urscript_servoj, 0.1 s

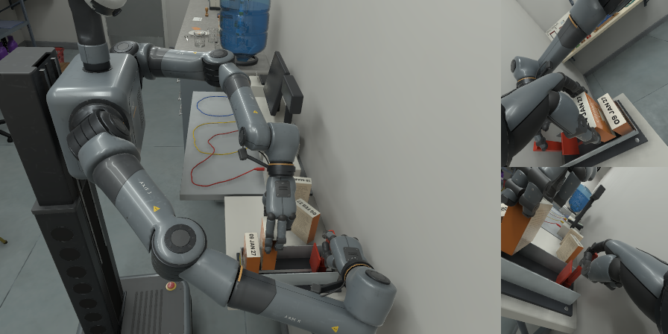R joints 38 62 -37 42 -43 89 76, 583 -386 110, 9 41 -91, 20 88 42, 0, tips 35 78 94, 30 110 121, 6 40 65, -13 38 60. L joints 99 4 -80 72 106 -46 -10, 441 -325 161, -5 -2 -100, 6 100 -2, 78, tips 15 3 124, 28 -95 127, 6 -89 125, -14 -43 56. Torso joints 698. Camera 267 -865 747, 17 80 -58, 98 -16 6
servoj([0.6697, 1.0782, -0.6429, 0.7283, -0.7523, 1.5610, 1.3260]) # right
rq_move(255) # right
set_thumb([0.035, 0.078, 0.094]) # right
set_index([0.030, 0.110, 0.121]) # right
set_middle([0.006, 0.040, 0.065]) # right
set_ring([-0.013, 0.038, 0.060]) # right
servoj([1.7211, 0.0737, -1.3973, 1.2576, 1.8472, -0.7960, -0.1786]) # left
rq_move(48) # left
set_thumb([0.015, 0.003, 0.124]) # left
set_index([0.028, -0.095, 0.127]) # left
set_middle([0.006, -0.089, 0.125]) # left
set_ring([-0.014, -0.043, 0.056]) # left
set_torso([0.698])

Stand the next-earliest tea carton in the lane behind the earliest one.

servoj([0.6682, 1.0769, -0.6413, 0.7268, -0.7499, 1.5558, 1.3288]) # right
set_index([0.030, 0.109, 0.121]) # right
set_ring([-0.013, 0.037, 0.060]) # right
servoj([1.7032, 0.0616, -1.4244, 1.2567, 1.8356, -0.7632, -0.1735]) # left
rq_move(88) # left
set_thumb([0.015, -0.004, 0.125]) # left
set_index([0.029, -0.097, 0.126]) # left
set_middle([0.006, -0.083, 0.125]) # left
